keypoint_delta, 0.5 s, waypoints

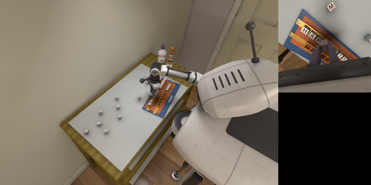R 107 865 739, -1 100 0, -40 -1 92, 20. Base. Camera 967, 1 76 65, 100 -1 0

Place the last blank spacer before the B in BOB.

R601511551503499526500500475 B500500500
